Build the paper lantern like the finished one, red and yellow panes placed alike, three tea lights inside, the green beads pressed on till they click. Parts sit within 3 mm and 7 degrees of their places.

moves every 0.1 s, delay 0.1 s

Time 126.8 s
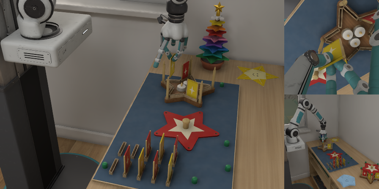C533 R531654551498600501592503462003t500491647i602467638m507508647r494507647l398467638e461519542

R499537499
R499535499
R498527500
R498517500
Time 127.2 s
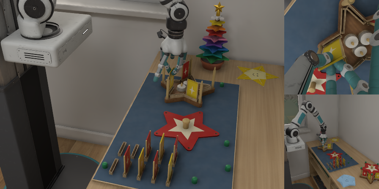C533 R531669551497600502592503462003t500491647i602467638m507508647r494507647l398467638e470526543

R499509500500497499500t500503499r504495497
R499506499500494499500
R499504499500495500500r504496498
R499503499
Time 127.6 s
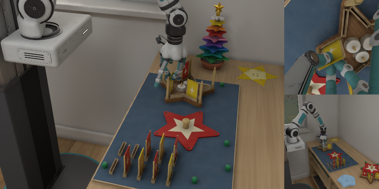C533 R531672551498600501594503467003t500490647i602467638m506507647r494507648l398467638e472527543

hold
hold
Rr504497497
hold
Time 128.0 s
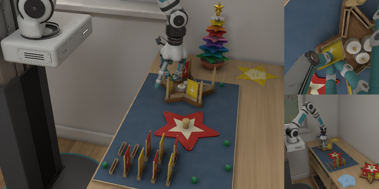C533 R531673551498600501594503467003t500490647i602467638m507507647r494507648l398467638e472528543

Rt500503499i503499498m498498499r503498498
Rt500501500i501500499m499499500r501499500
Rt500499500i501500500m500501500r500500501
Ri499500501
Rt500499499m501501499r500501499
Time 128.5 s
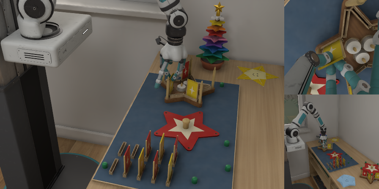C533 R531673551498600501594503467006t500489648i603466637m507509647r493507649l398467638e472528543

Rt500499500r499501499
Rt500497500m502502500r498503499
Rm501502500
Rt500499500i503499497m500501500r499503500l497499497
Ri507498494r500501500l493498495
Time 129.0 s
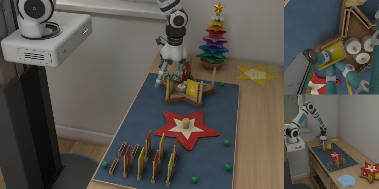C533 R531673551498600501594503467010t500486647i602466638m509510647r491510648l398467638e472528543

Rt500500499i508498494m500501500r500501499l491497493
Rt500497499i508498494m501503500r499503499l493498494
Rl496499496
Ri502499498l497499497
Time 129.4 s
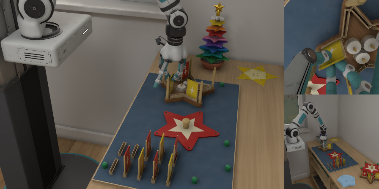C533 R531673551498600501594503467013t500485646i610464631m509511647r491511647l391465632e472528543

Ri502499498
hold
hold
R499488499l497499497
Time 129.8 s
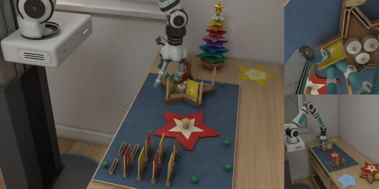C533 R531673551498600501594503467016t500484646i612463630m509513647r490513647l390464631e472528543

R498476497l497499497
R493472486
R488475473
R484484460
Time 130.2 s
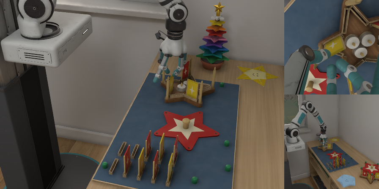C533 R529664547498600501595503467016t500484646i613463629m509513647r490513647l389464631e465521540

R481492453500499500500
R480497451
R480498451
R479499451499499499500
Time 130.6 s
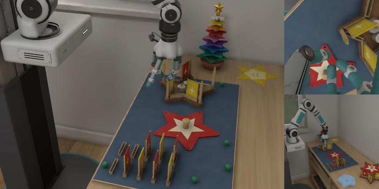C533 R521661528498600502595503468016t500484646i613463629m509513647r490513647l389464631e459518531

R479499451
R479500451
R479500451
R480499450
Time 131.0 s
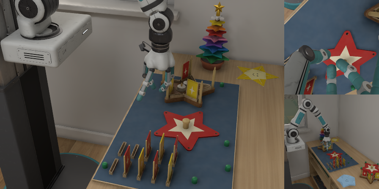C533 R513661507499600502595502469016t500484646i613463629m509513647r490513647l389464631e455516522

R480499450499499500500
R479500451
R479501451
R480502451499499500500
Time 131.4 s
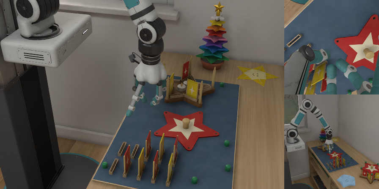C533 R504661486499600502595501470016t500484646i613463629m509513647r490513647l389464631e452517513

R480502451
R479503452
R479504452
R480507452499499500500
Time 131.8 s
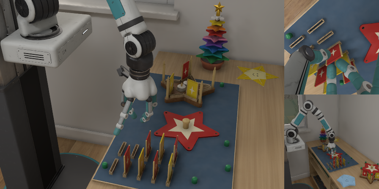C533 R496663464499600501596501471016t500484646i613463629m509513647r490513647l389464631e449519502

R481510454
R485513465
R490514477
R495509490
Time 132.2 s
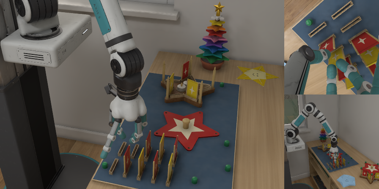C533 R489668447499600501596501472016t500484646i613463629m509513647r490513647l389464631e449525493

R498502498
R499499501
hold
hold
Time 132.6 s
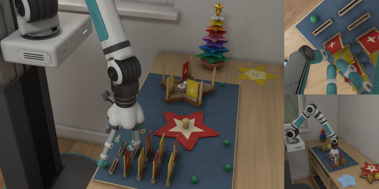C533 R488669445499600501596501472016t500484646i613463629m509513647r490513647l389464631e449525492

hold
hold
R500499502
hold
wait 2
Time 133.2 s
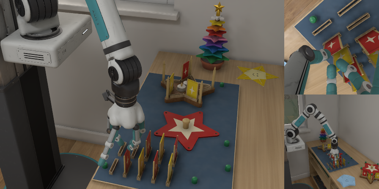C533 R489669446499600501596501472016t500484646i613463629m509513647r490513647l389464631e449525492

R499504501500499500500
R499509501500498500500
R499513501
R499513500
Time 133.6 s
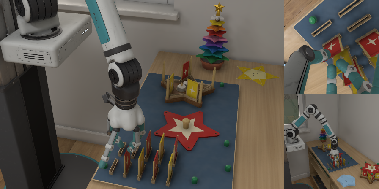C533 R489673446499600501596501473016t500484646i613463629m509513647r490513647l389464631e451527490

R499511500
R499508501
R500505501
hold
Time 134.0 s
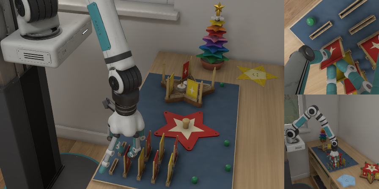C533 R489677446499600501596501473016t500484646i613463629m509513647r490513647l389464631e452529489

R499500500
Rt500501500m499498500r501498500l499499498
Rt500505500m497495500r503496500
hold
Rt500505500m496495499r503495499
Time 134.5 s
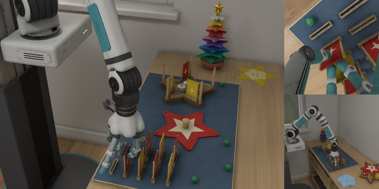C533 R489677446499600501596501474012t500486647i613463629m508511647r492511647l391464632e452530488

Rt500505500m496495499r504495499
Rt500505500m495494501l496499496
Rt500501500m496496502r504496501
Rt500502499m497498498
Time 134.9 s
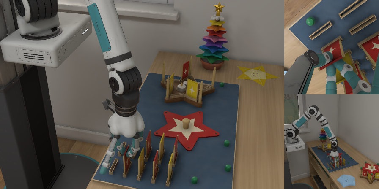C533 R489677446499600501596501473004t500490647i613463629m506508649r493508648l391464633e452530488

Rt500504497i498501501m496496494r503497497l498500498
Ri497501503l499500499
Rt500506498i495502504m495495496r504497496l500501500
Ri494502505l500500499
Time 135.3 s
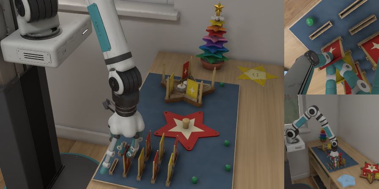C533 R489677446499600501596501473003t500491646i611464631m506507648r493507648l393465635e452530488

Rl499500500
Ri494502504
Rl498499498
R499497501
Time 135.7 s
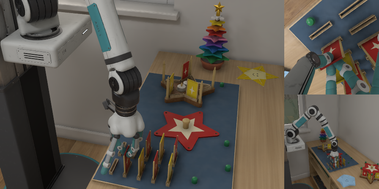C533 R489677446499600501596501473003t500491647i604466636m506508649r493508648l394466635e452530488

R500486501500499500500i499500501l502500502
R500473502500498500500
R502460508500495499500
R505453517500492500500l501500500
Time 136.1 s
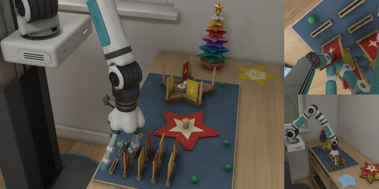C533 R489669447499600501597501476003t500491647i602467638m506508649r493508648l395466636e448523494

R509455528500491500500l499500499
R512462538500491500500
R515471545500491500500l502501501
R516478548500491500500
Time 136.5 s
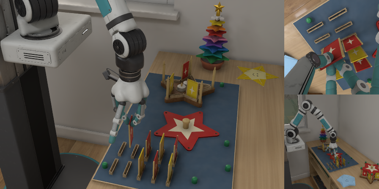C533 R493652460500600500599500489003t500491647i602467638m506508649r493508648l395466636e442514509

R516484550501491500500
R517487551501491500500
R517491552501490500500
R517494553501490500500
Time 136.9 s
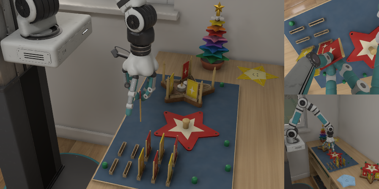C533 R501645481499600500600501503003t500491647i602467638m506508649r493508648l398467638e440510520

R517496553501491500500
R517497553501491500500
R517498552501491499500
R517499552501491499500
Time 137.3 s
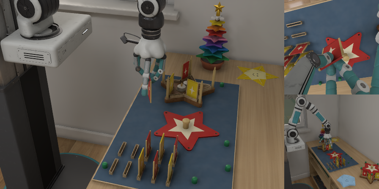C533 R509644504499600500599501517003t500491647i602467638m506508649r493508648l398467638e441509528

R517499552501491500500
R517499553501491500500
R517500552501491499500
R517500552501490499500
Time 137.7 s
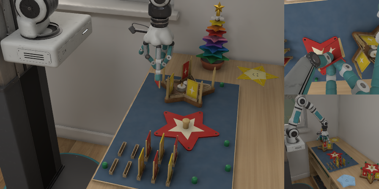C533 R516644527499600499595501530003t500491647i602467638m506508649r493508648l398467638e445510534

R517500552501490500500
R518500552501491500500
R517502552501491500500
R516504550501491499500
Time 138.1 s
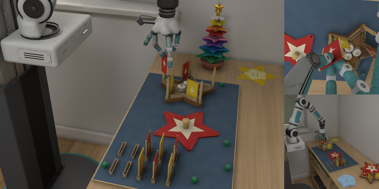C533 R524644550499600499590501543003t500491647i602467638m506508649r493508648l398467638e451513542

R513507540501492499500
R509509528501494500500
R504506514
hold
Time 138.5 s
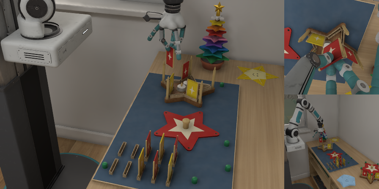C533 R530648566499600500585501552003t500491647i602467638m506508649r493508648l398467638e457517548

R499498499501500499500m495493496
hold
R499500499
R499506499500501501500
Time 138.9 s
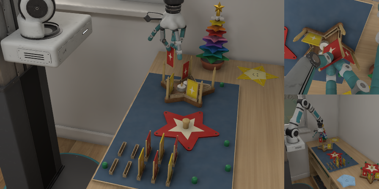C533 R530648566499600500585500552003t500491648i602467638m506507649r493508648l398467638e456517547

R499513499500501502500
R499524499
R499533499
R498537499
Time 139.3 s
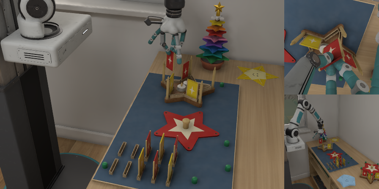C533 R530656566497600500586502552003t500491648i602467638m506507649r493508648l398467638e463521549

R498536500
R498527500
R499516499500501500500
R499509499500504500500
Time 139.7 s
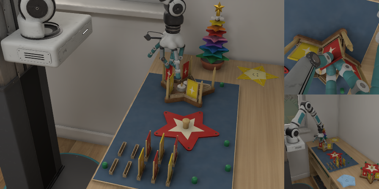C533 R530669566497600500586502551003t500491648i602467638m506507649r493508648l398467638e470527551

R499506499500506500500
R499504500
R499503500
hold
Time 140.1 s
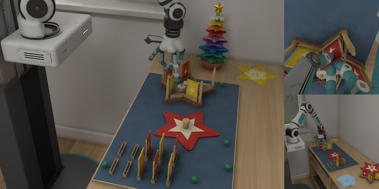C533 R530672566497600500589503546003t500491648i602467638m506507649r493508648l398467638e471529551

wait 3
R499499499
R498499498
hold
R499499498
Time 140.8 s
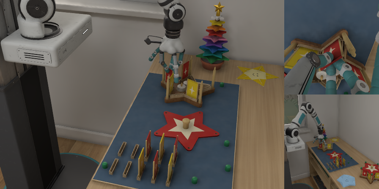C533 R529673566497600500588503547003t500491648i602467638m506507649r493508648l398467638e471528551

hold
hold
hold
R500499500
R500499501
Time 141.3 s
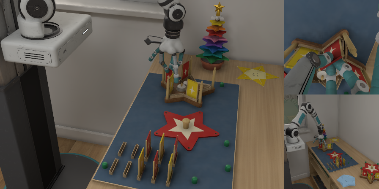C533 R529673566497600500589503546003t500491648i602467638m506507649r493508648l398467638e471528551

hold
Rt500503498m496495497r503497498
R499499499t500501499m499498499r501499499
Rt500499500m500500499r500501500
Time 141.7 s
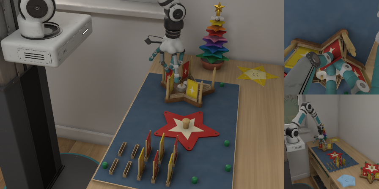C533 R530673566497600500588503547003t500491648i602467638m506507649r493508648l398467638e471529551

Rm501501499
Rt500499500r499501500
Rm501501500r499501500
Rt500497500m501503500r498503500
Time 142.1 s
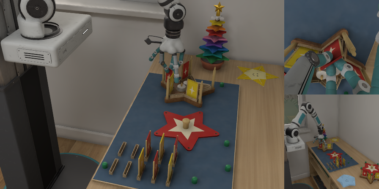C533 R530673566497600500589503546007t500489648i602467638m507508648r492509648l398467638e471529551

Rt500496500m502503500
Rt500497499i503499498l497499498
Rt500500499i507498495m500501499r501500499l493498495
Rt500501499i508497493l492497494
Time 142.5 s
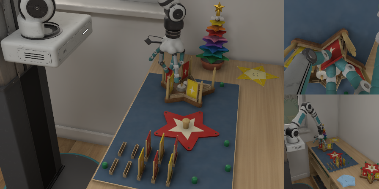C533 R530673566497600500589503546012t500486647i604466636m509511648r491511648l396466636e471529551

Rt500498500i507498494m501502499r500502499l493498494
Rt500497500i505498496l495498496
hold
Ri502500498l498499498
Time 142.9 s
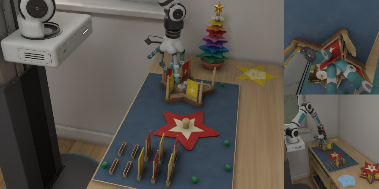C533 R530673566497600500589503546015t500484647i612463630m509512647r491513647l388463630e471529551

hold
Ri502499498
hold
hold
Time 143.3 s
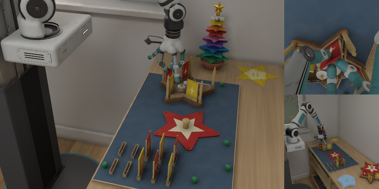C533 R530673566497600500589503546016t500484647i611464631m510513647r491513647l391464632e471529551

R499489499500501499500i502500498l497499498
R499478497
R495476484500504500500l496499496
R492480470500507500500i502499498
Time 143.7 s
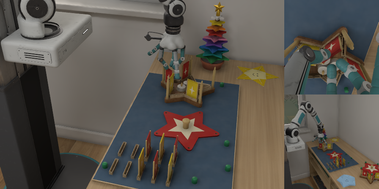C533 R529666564498600500590502544016t500484647i611464631m510513647r491513647l389464631e467524549

R489486457500509500500
R487490450500510500500
R486494447500511500500i501500499
R487495447500511500500
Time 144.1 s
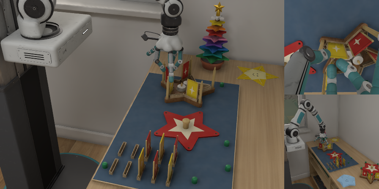C533 R524662544498600501595502530016t500484647i613463629m510513647r491513647l387463629e462519539

R487497448499511500500
R486498448499511500500
R486498447499511500500
R486499447499510500500
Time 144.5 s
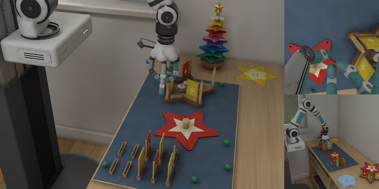C533 R519661521498600501599502514016t500484647i613464629m510513647r491513647l387463629e458517529

R486500447499510500500
R486500447499511500500
R486501447499511500500
R487502448499511500500
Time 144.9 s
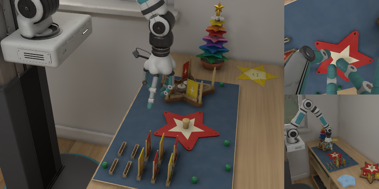C533 R514661498499600501600501498016t500484647i613464629m510513647r491513647l387463629e456517519

R487503448499511499500
R487504448499510499500
R486507448499510500500
R487510451499511500500
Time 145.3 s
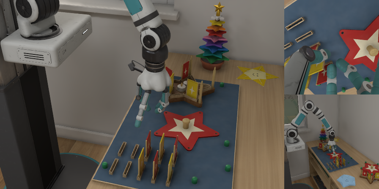C533 R508663476499600501598501483016t500484647i613464629m510513647r491513647l387463629e455520509

R490514462499509500500
R493515475499506500500
R496510489499503500500
R498503497
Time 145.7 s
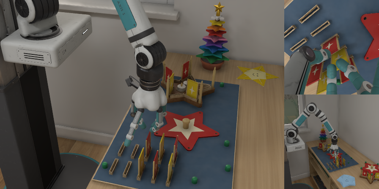C533 R505669464499600501596501473016t500484647i613464629m510513647r491513647l387463629e457525501

hold
hold
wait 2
R500499501
R500499502
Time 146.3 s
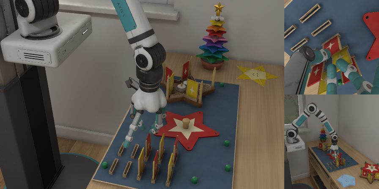C533 R505669464499600500596501473016t500484647i613464629m510513647r491513647l387463629e457525501

hold
hold
hold
R500504501
R500509501500499500500
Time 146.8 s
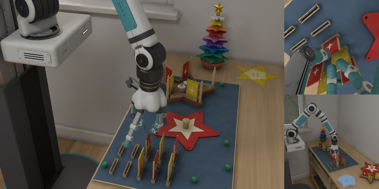C533 R506670465499600500596501473016t500484647i613464629m510513647r491513647l387463629e458525501

R500513501
R499514501
R499511500
R499508500
